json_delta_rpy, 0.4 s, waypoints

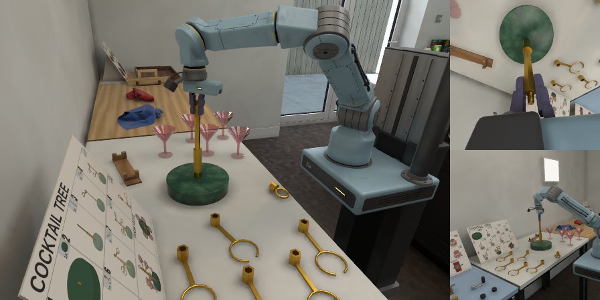R 616 -34 261, 1 1 -100, -75 67 0, 14. Camera 797 760 524, -30 -85 -43, -95 31 3

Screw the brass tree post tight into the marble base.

{"arm": {"position": {"x": -5.0, "y": -4.4, "z": -0.1}, "rotation": {"roll": -0.1, "pitch": 0.6, "yaw": -54.2}, "grip": 0.00}}
